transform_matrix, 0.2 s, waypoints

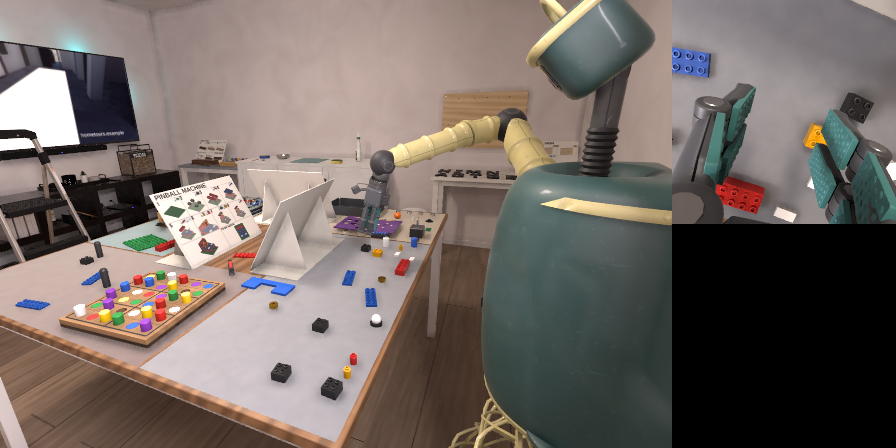R 633 -322 135, 21 6 -98, 20 -98 -2, 56. Base. Camera 129 733 520, 49 -82 -30, -86 -51 -3
matrix: 0.958 0.198 0.205 0.633 0.189 -0.980 0.060 -0.322 0.213 -0.019 -0.977 0.135; gripper: 0.056
base: 0.000 0.000 0.000

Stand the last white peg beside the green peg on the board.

matrix: 0.956 0.190 0.222 0.633 0.183 -0.982 0.050 -0.380 0.228 -0.007 -0.974 0.133
